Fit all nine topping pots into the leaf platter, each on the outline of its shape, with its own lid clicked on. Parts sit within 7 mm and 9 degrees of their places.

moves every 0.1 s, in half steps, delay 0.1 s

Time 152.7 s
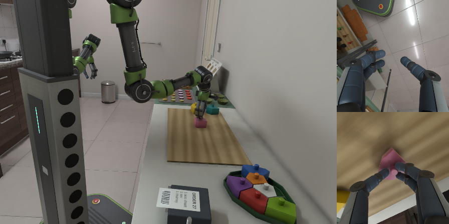C521 R550614539494599491452490413010t500485645i512512647m488512647e471568486 L373589628509599496412510547031t500525645i512476646m488476646e369570546

Rt500499500i500499500m500499500
Rt500503499i500497499m500497499
Rt500507497i500495497m500495497
Rt500510496i500493497m500493497
hold
Ri500493497
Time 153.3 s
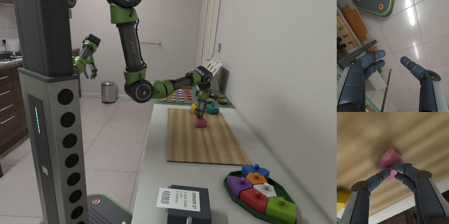C521 R550614539494599491452490413005t500487645i512510646m488509646e471568486 L373589628509599496412510547031t500525646i512476646m488476646e369570546

hold
R500492498m500493497
R500480498
R504456490
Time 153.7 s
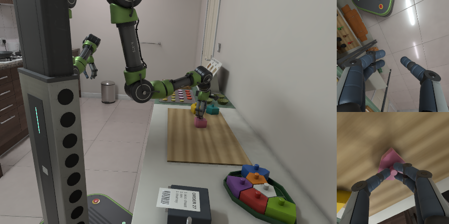C521 R550614539494599491452490413005t500487645i512510646m488509646e471568486 L373589628509599496412510547031t500525646i512476646m488476646e369570546

R508426474
R520406442500502500500
R532400402
R545418368500504500500
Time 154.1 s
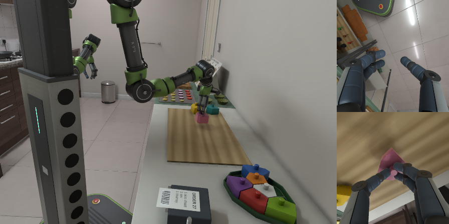C521 R553602534495600492452490413005t500487645i512510646m488509646e473568485 L373589628509599496412510547031t500525646i512476646m488476646e369570546

R551448348500506502500
R555474338500506502500
R557490336500506502500
R557496334500506502500
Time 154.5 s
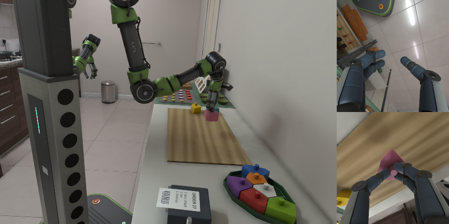C521 R561594509494600493450490414005t500487645i512510646m488509646e477567481 L373589628510599496412510547031t500525646i512476646m488476646e369570546

R555498334
R555498334498506500500
R555498336500506500500
R555498336500506500500
